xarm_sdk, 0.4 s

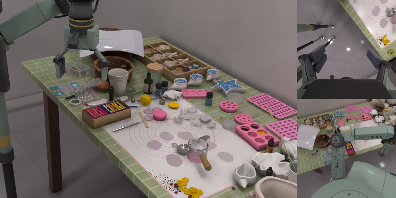R 59 -428 300, 0 0 -100, 1 -100 0, 111. Camera -992 -775 829, 87 13 -47, 18 -98 6
arm.set_servo_cartesian([59.4, -428.5, 300.1, 179.9, 0.0, 0.8])
arm.set_gripper_position(787)

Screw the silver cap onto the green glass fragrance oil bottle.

arm.set_servo_cartesian([147.2, -464.1, 270.4, 179.9, 0.1, 4.0])
arm.set_gripper_position(675)
